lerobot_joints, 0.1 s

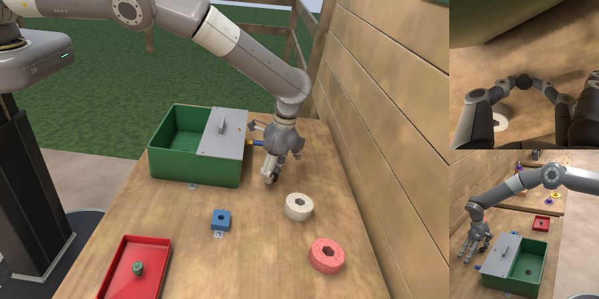R joints 7 80 22 46 -44 68 -70, 795 26 30, 0 0 -100, 45 89 0, 30, tips 0 -28 176, 30 123 158, 0 25 179, -30 122 159. Torso joints 884. Base. Camera 693 -637 565, -6 82 -58, 99 12 6
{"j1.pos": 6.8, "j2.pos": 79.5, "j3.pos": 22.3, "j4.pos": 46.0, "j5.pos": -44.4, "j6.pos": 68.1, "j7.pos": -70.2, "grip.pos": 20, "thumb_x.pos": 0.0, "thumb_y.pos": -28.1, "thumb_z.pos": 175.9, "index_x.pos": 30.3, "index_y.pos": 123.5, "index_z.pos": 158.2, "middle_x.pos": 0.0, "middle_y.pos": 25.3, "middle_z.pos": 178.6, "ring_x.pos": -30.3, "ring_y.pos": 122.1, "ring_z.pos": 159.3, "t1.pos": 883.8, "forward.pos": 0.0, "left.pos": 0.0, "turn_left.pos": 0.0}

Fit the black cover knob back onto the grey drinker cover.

{"j1.pos": 6.9, "j2.pos": 79.5, "j3.pos": 22.3, "j4.pos": 46.0, "j5.pos": -44.4, "j6.pos": 68.1, "j7.pos": -70.2, "grip.pos": 8, "thumb_x.pos": 0.0, "thumb_y.pos": -13.1, "thumb_z.pos": 169.9, "index_x.pos": 30.3, "index_y.pos": 116.5, "index_z.pos": 164.1, "middle_x.pos": 0.0, "middle_y.pos": -0.7, "middle_z.pos": 167.6, "ring_x.pos": -30.3, "ring_y.pos": 117.1, "ring_z.pos": 163.3, "t1.pos": 883.8, "forward.pos": 0.0, "left.pos": 0.0, "turn_left.pos": 0.0}
